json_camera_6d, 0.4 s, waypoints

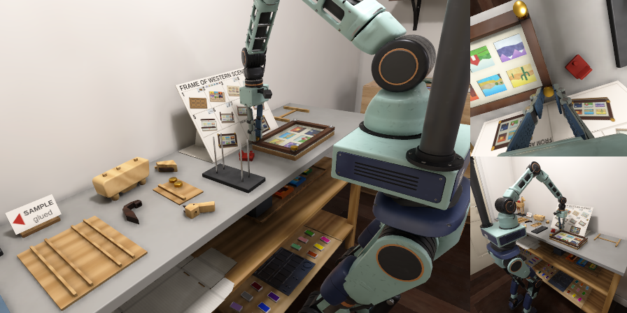R 77 -84 1181, 6 91 41, -69 33 -64, 24. Base. Camera 477, -6 -91 -41
{"arm": {"position": [0.077, -0.084, 1.181], "rotation": [0.717, 0.248, -0.651, -0.694, 0.335, -0.637], "gripper": 0.024}, "base": [0.000, 0.000, 0.000]}

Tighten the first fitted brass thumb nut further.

{"arm": {"position": [0.077, -0.084, 1.181], "rotation": [0.568, 0.302, -0.766, -0.820, 0.285, -0.496], "gripper": 0.039}, "base": [0.000, 0.000, 0.000]}
